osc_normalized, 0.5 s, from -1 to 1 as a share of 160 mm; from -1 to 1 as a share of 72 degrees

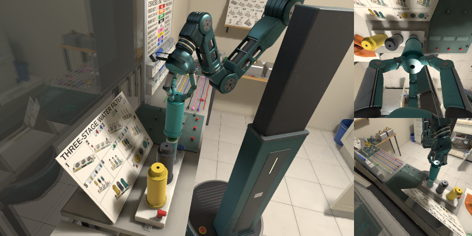R -21 433 348, 0 2 -100, 51 -86 -2, 33, tips 0 -25 151, 20 12 151, -22 13 151. Base. Camera -634 664 697, 77 -30 -56, -31 -95 9

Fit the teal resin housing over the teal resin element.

[0.001, 0.006, -0.176, -0.007, 0.003, 0.000, 0.76, 0.000, 0.000, 0.000, 0.000, 0.000, 0.000, 0.000, 0.000, 0.000, 0.000, 0.000, 0.000]
